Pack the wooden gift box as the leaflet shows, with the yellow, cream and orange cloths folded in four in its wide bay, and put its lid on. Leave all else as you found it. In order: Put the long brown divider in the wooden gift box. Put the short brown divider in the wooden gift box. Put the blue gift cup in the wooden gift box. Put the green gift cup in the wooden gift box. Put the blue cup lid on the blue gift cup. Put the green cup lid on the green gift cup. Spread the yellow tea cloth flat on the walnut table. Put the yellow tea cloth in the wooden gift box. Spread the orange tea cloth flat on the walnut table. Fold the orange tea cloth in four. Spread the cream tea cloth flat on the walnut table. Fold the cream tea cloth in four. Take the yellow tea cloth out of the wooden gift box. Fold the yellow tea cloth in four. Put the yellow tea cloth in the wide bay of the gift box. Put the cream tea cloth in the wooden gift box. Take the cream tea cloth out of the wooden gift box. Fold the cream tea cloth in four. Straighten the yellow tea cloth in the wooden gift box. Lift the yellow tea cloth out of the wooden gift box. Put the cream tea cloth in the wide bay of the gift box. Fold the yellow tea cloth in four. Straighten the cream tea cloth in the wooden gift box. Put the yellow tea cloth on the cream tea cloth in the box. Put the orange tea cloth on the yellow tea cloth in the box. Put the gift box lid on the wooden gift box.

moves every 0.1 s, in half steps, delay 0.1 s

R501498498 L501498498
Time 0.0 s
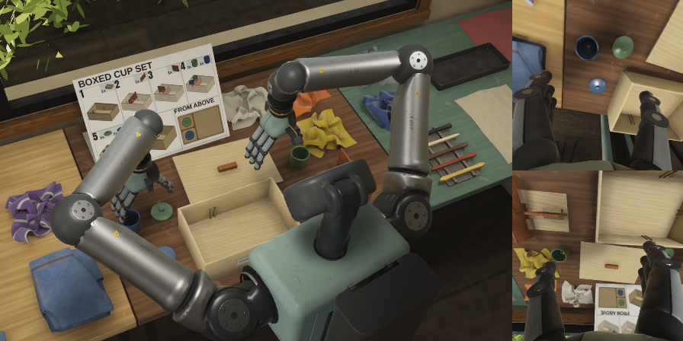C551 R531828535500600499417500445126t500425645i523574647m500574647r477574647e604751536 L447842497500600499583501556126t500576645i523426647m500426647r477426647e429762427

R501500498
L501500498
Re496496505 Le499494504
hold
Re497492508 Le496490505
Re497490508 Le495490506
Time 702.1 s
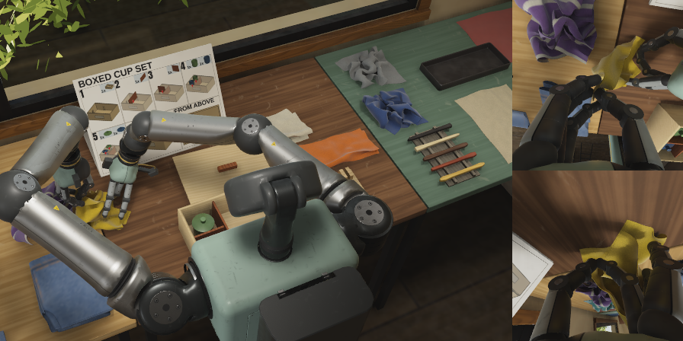C551 R418875530462592489520497402000t500491646i523578645m500503648r477578645e516791514 L402849503498600498588503548000t500504645i523496646m500487647r477503645e401753433

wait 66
Rt500509496m500486493
Rt500498502i500499501m500499500r500499501
Rt500472507i500498501m500524505r500498501
Rt500447503i500497501m500554503r500497501
Rt500444500i500497501m500556501r500497501
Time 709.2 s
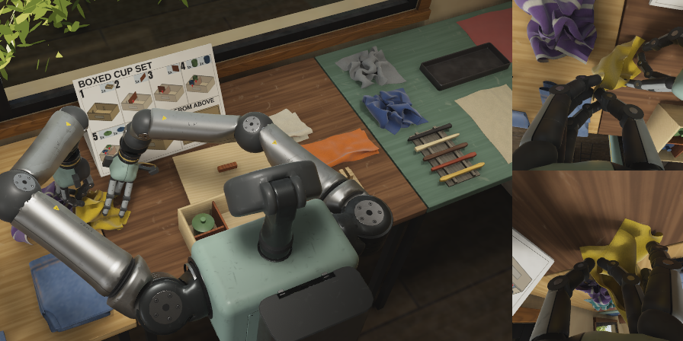C551 R418875530463592489520497402015t500480650i523577646m500513651r477577646e516791514 L402849503498600498588503548000t500504645i523496646m500487647r477503645e401753433

Rt500454494m500545496
Rt500472493m500526494
Rt500487495m500517495
Rt500492497
hold
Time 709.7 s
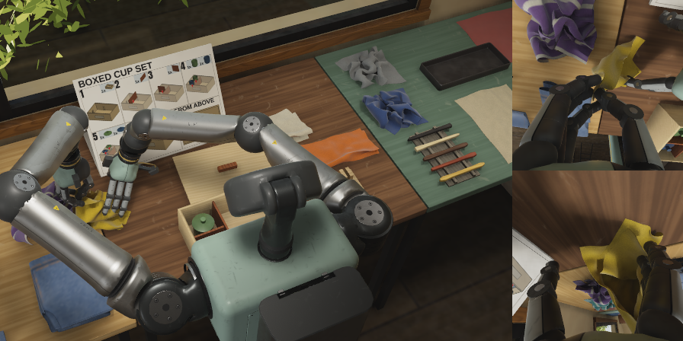C551 R418875530463592489520497402125t500428646i523575646m500570648r477574646e516791514 L402849503498600498588503548000t500504645i523496646m500487647r477503645e401753433

hold
hold
R504498498500498500500t500503500i500496500m500497500r500496500
R506496499502496501500t500507500i500493500m500493500r500493500
R506494499503494500500t500510500i500490500m500491500r500490500
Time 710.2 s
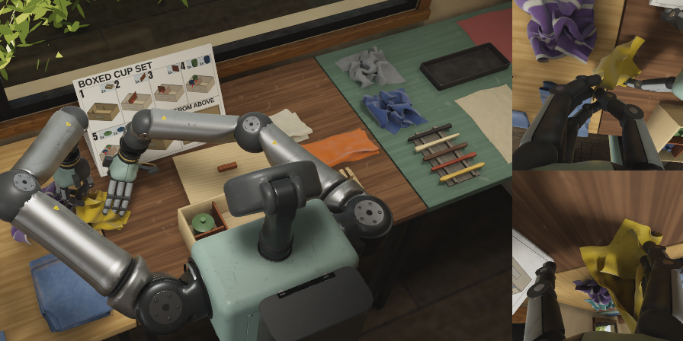C551 R419874530463592489522497402125t500427645i523571647m500570647r477570647e516790514 L402849503498600498588503548000t500504645i523496646m500487647r477503645e401753433

R507494501504492501500t500511500i500490500m500490500r500490500
R507492501504488501500t500509500i500489500m500490500r500490500
R510490500506486499500t500507500i500489500m500489500r500489500
R510490500507484501500t500506500i500489500m500489500r500489500
R508492499507484501500t500506499i500489500m500489500r500488500
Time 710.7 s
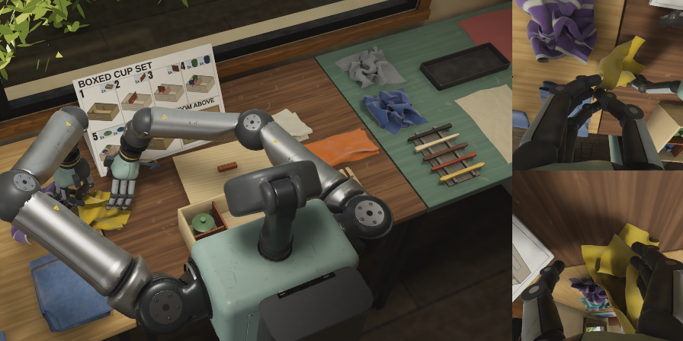C551 R420873530464593489533502406097t500440646i523554647m500554647r477555647e517788515 L402849503498600498588503548000t500504645i523496646m500487647r477503645e401753433

R508490499506486499500t500507499i500488500m500489500r500488500
R508490499506486499500t500507499i500488500m500489500r500488500
R510490500507486501500t500508500i500488500m500489500r500488500
R510492500506486502500t500509500i500488500m500489500r500488500
R509490502506484499500t500510500i500488500m500488500r500488500
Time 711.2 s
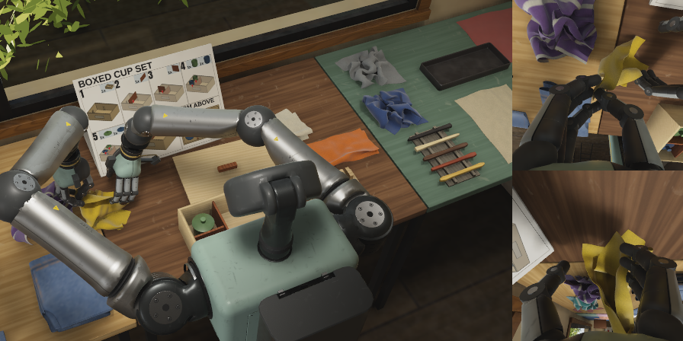C551 R422871531465593490546507411071t500449645i523537647m500538647r477537647e518785515 L402849503498600498588503548000t500504645i523496646m500487647r477503645e401753433

R507490501506484499500t500511500i500488500m500488500r500488500
R507490498507486501500t500510500i500489500m500488500r500489500
R510492500507486501500t500510500i500495500m500494500r500495500
R510490500506484499500t500511500i500496500m500495500r500496500
R510490500506484499500t500512500
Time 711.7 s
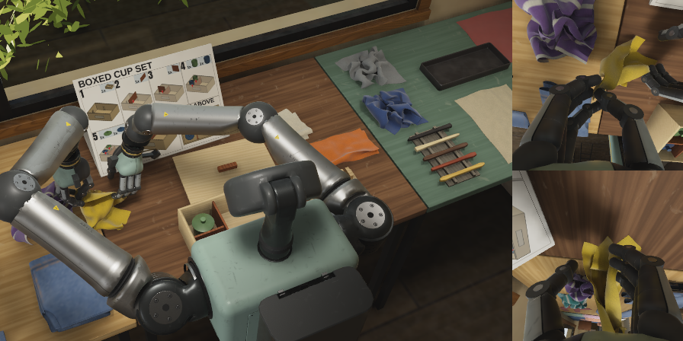C551 R423869531467594490559512420044t500463645i523525647m500525647r477525647e518782515 L402849503498600498588503548000t500504645i523496646m500487647r477503645e401753433

R508492499506486502500t500512500
R508490499506486502500t500503499i500497499m500496499r500497499e500488497
R508490499506486499500t500501500i500499500m500499500r500499500e496482492
R509490502506486499500t500503500e495490493
R508490499507484501500t500503500m500499500
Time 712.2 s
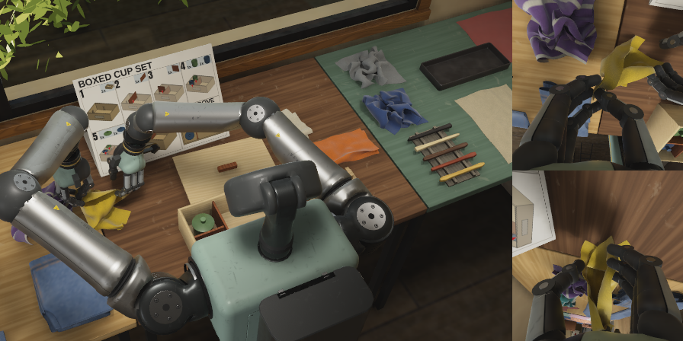C551 R425867532469595491569516430033t500471645i523523647m500522647r477523647e519778515 L402849503498600498588503548000t500504645i523496646m500487647r477503645e401753433

R508492499507484501500t500506498i500498499m500497499r500498499
R507494501506486499500t500502500i500501500m500501500r500501500
R504492501504486501500t500502500i500501500r500501500
R503494500506486502500r500501500
R503496500506486502500
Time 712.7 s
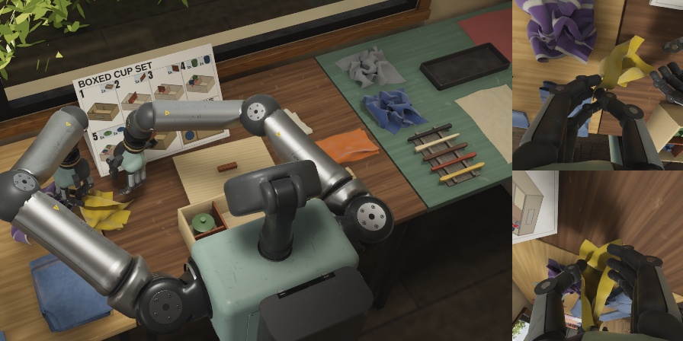C551 R425865532469595492578520441029t500475645i523523646m500522647r477523646e519775514 L402849503498600498588503548000t500504645i523496646m500487647r477503645e401753433

R501498498506484502500
R497500498506484505500
R495500496506486505500
R497500498505486504500
R496500499505486504500
